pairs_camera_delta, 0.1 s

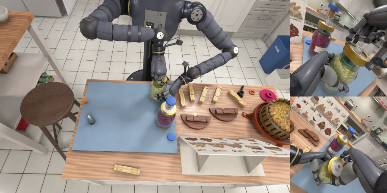R 80 -94 865, -3 53 85, 8 85 -53, 48, tips 14 1 125, 14 85 125, 6 44 66, -10 40 59, -21 40 53. L 77 -44 948, -92 7 40, 17 -83 53, 89, tips 15 8 124, 21 -96 126, 4 -95 125, -13 -95 122, -28 -90 109. Base. Camera 874, 4 -53 -85

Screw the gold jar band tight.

R: position x=-1 y=-1 z=+2 rotation rx=-0.9 ry=+14.1 rz=+23.7 grip=-15 thumb thumb_x=+2 thumb_y=+29 thumb_z=-1 index index_x=+3 index_y=-30 index_z=-5 middle middle_x=+0 middle_y=+0 middle_z=-1 ring ring_x=+0 ring_y=+1 ring_z=-1 little little_x=+0 little_y=+1 little_z=-1 | L: position x=+0 y=+0 z=+0 rotation rx=+0.2 ry=-0.1 rz=+0.0 grip=-15 thumb thumb_x=-1 thumb_y=-36 thumb_z=+3 index index_x=+0 index_y=+21 index_z=+1 middle middle_x=+0 middle_y=+17 middle_z=-1 ring ring_x=+0 ring_y=+6 ring_z=+0 little little_x=+0 little_y=+0 little_z=+0
